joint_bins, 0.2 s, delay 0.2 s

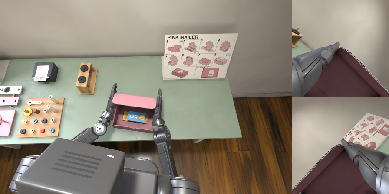R joints -16 10 -17 111 -22 5 113, 461 -60 212, 52 85 6, 84 -52 11, 25, tips 47 87 62, 23 120 81, 3 129 86, -15 122 82, -33 103 72. L joints -5 29 -38 111 88 24 17, 462 57 212, 54 -84 6, -83 -54 -12, 24, tips 46 -87 62, 22 -120 82, 3 -129 85, -15 -122 82, -34 -105 70. Torso joints 895. Base. Camera 130 -102 1042, 39 6 -92, 14 -99 0

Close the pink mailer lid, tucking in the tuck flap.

121 139 125 127 131 135 133 78 128 128 128 128 128 128 128 128 128 128 128 128 128 128 128 124 138 120 128 118 133 144 81 128 128 128 128 128 128 128 128 128 128 128 128 128 128 128 128 128 128 128
